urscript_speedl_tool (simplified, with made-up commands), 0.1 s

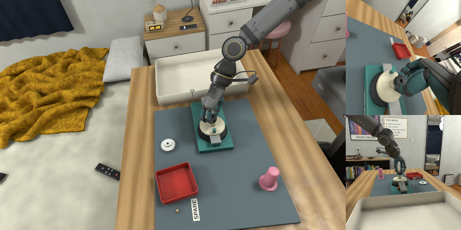R 57 525 437, 0 100 2, -72 1 -69, 21, tips 12 22 104, 21 55 105, 4 56 105. Base. Camera 634, -10 75 66, 99 14 0

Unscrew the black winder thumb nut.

speedl(in_tool([0.000, 0.000, 0.000, -0.02, 0.00, -1.88]), a=5)
rq_move(236)
set_thumb([0.000, -0.022, 0.011])
set_index([0.002, 0.021, 0.009])
set_middle([0.004, 0.016, 0.006])
set_base([0.000, 0.000, 0.00])
